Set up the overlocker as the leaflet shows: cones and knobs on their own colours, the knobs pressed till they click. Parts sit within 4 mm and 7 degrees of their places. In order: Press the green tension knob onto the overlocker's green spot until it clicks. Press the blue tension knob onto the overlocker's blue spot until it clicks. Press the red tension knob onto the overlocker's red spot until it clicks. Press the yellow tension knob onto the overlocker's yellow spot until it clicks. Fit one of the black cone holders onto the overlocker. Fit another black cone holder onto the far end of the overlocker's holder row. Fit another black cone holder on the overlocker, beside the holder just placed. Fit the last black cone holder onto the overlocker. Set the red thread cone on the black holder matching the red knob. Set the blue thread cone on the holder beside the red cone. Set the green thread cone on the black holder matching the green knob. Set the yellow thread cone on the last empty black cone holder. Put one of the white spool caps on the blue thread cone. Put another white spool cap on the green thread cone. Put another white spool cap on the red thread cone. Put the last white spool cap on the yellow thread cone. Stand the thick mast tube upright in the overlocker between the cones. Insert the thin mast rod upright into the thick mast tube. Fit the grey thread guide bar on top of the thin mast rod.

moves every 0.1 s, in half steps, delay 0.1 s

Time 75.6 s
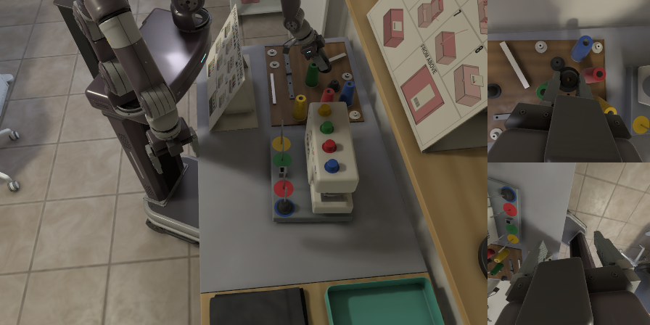C556 R448714393500600500411500454094e419609435 L565765532555583489479501402033e511652538

L444468395498540501500
L443468397498540501500
L439470398498542501500
L438472401498542501500
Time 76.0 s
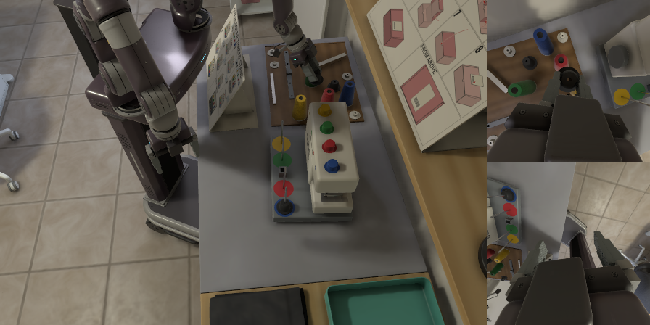C556 R448714393500600500411500454094e419609435 L554758511550583475453501412033e506645529

L438472401498540501500
L437474403498540501500
L435476404497542499500
L432478403497542499500
